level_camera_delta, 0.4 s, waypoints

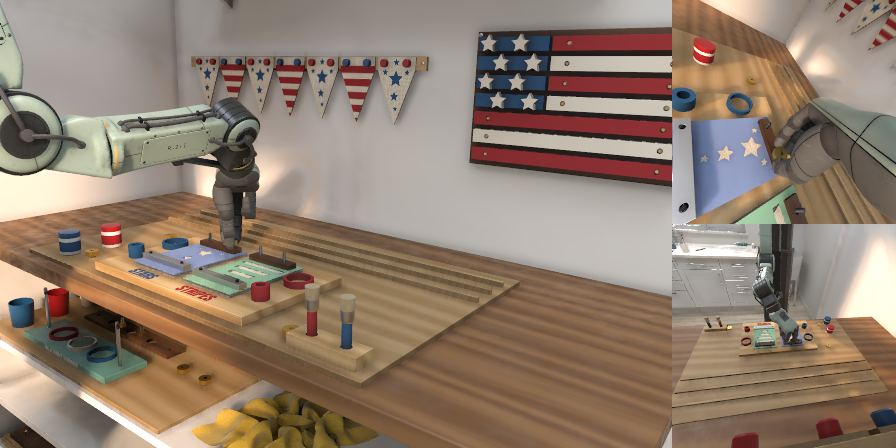R -199 315 1133, -1 100 3, -8 -3 100, 17, tips 19 37 148, 31 73 151, 8 72 150, -13 51 68. Base. Camera 380, 0 24 97, 100 -2 0

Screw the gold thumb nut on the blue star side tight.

R499500499500553500485t503513497i498490497m499494498r500500499 B500500500
